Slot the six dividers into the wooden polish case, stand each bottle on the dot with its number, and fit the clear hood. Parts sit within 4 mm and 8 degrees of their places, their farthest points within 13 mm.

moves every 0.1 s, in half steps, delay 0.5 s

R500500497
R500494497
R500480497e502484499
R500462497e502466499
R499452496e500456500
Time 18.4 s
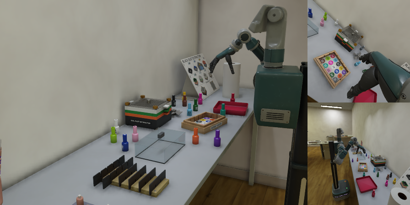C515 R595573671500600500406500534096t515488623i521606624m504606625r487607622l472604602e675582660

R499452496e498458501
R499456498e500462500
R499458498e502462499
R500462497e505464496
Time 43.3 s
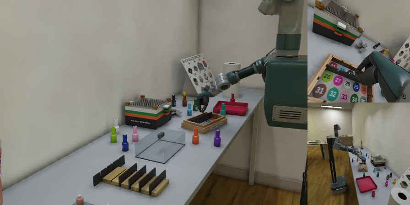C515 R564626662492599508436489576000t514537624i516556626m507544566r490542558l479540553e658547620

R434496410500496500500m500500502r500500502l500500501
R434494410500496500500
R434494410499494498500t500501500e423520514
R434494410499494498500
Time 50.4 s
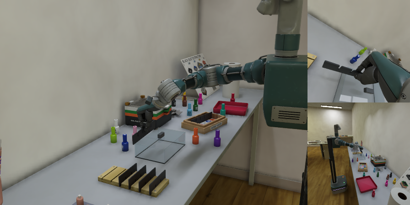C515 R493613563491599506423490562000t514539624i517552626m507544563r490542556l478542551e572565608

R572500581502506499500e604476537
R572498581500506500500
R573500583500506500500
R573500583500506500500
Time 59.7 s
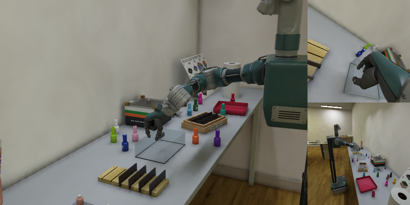C515 R497617543492600505422491562013t515527624i515567626m507543574r490541566l478540559e564569600

R458528432
R472546453500498500500
R486550475
R494542489
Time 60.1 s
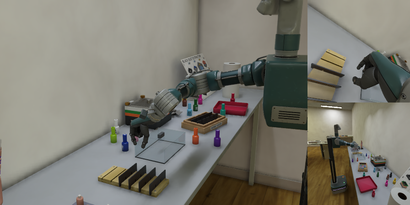C515 R482617521493600505420491559013t515527624i515567626m507543574r490541566l478540559e548569576

R500524497
hold
hold
hold
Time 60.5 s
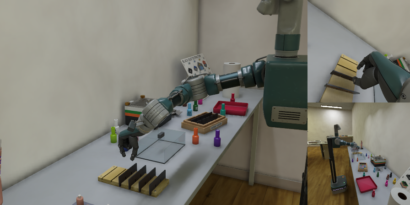C515 R475624510493600505419491558013t515527624i515567626m507543574r490541566l478540559e544571565

hold
hold
R503500500
hold
hold
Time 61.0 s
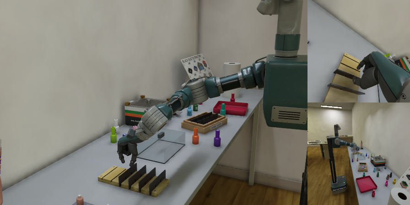C515 R475628510492600505419491558013t515527624i515567626m507543574r490541566l478540559e544575563

hold
R503514500500498500500t500505500i500494500
R503528500
R503536500501498502500t500505500i500494500
R502534499t500504500i501494500
R503528498t500504500i501494500
R503520498t500504500i501494500
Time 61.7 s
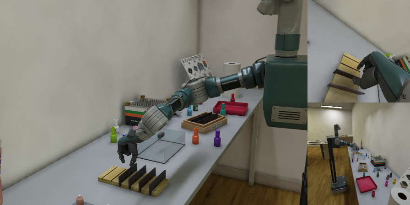C515 R475628510492600505419491558013t515527624i515567626m507543574r490541566l478540559e545575564

R502510499t500504500i501494500
Rt500505500i501494499
Rt500505500
Rt500501499
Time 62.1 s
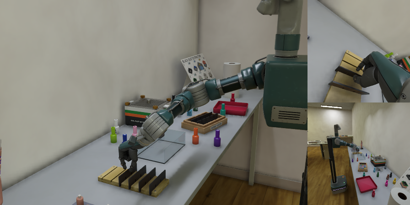C515 R475635510492600505418490557004t515532624i515560626m507543574r490541566l478540559e546578563

Rt500505498i500494498r500500499
R502496499t501509496i502489496m500500497r500500497l501500498
R502480499t501512496i502487495
R504458502i502488496m500500497r500500497l501500497
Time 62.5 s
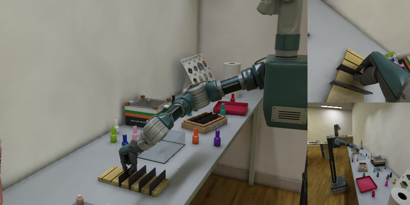C515 R475638510492600505418490557000t515537625i517553626m507543574r490541566l478540559e546580563

R510434510500498500500m500500497r500500497
R517420522499496498500m500500497l501500498
R530422545500492500500m500500497r500500497l500500498
R542438568500488500500e528466592
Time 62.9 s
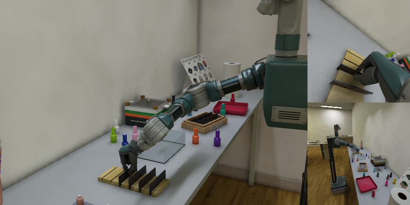C515 R475638510492600505418490557000t515538624i517552625m507543573r490541565l478540559e546580563

R553456586500484500500m500500497r500500497l500500498
R558474592500482497500
R560484595502478499500m500500497r500501497l500501498
R562488594500476500500
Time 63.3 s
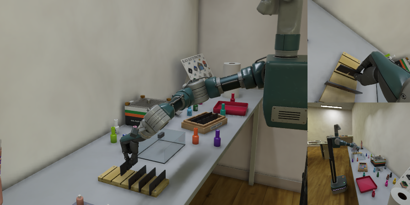C515 R477623513492600505417490555000t515538624i517551625m507543569r490541561l479540555e547573572

R562490594500474500500
R562490594500472500500t502511496m500501499r499501499l500501499
R560490595500472500500
R559492593500470500500
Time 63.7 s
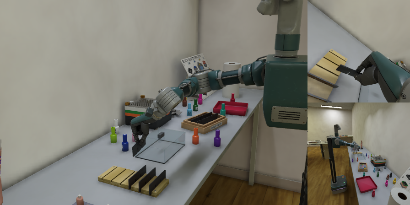C515 R488615532491600504411490544000t515538624i517551625m507543565r490540558l479540553e559569595

R559494593500470500500e633466562
R560496595500470500500
R560496595500468500500
R560498595499468498500
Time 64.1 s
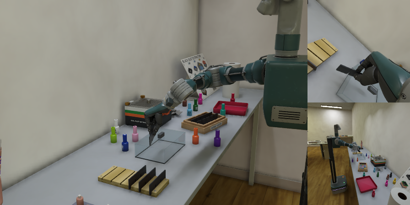C515 R499613550490599503405490528000t515538624i517551625m507543564r490541557l478541552e576567611

R561500597499468498500
R560500595500468500500
R558500596501468502500
R558498596501468502500
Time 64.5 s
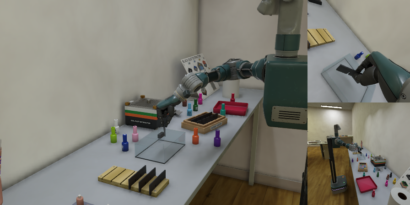C515 R513612573490599500401490504000t515538624i517550625m507544563r490542556l478541551e611559626

R560498595500468500500
R560498592500470500500
R560496592500470500500
R560498592500472500500
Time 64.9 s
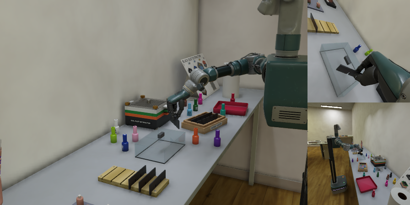C515 R526612594491600498402490481000t515538624i517550625m507544563r490542556l478541551e634554627

R559498591500474500500
R559498591501476502500
R559502591503478500500
R557508587502480499500
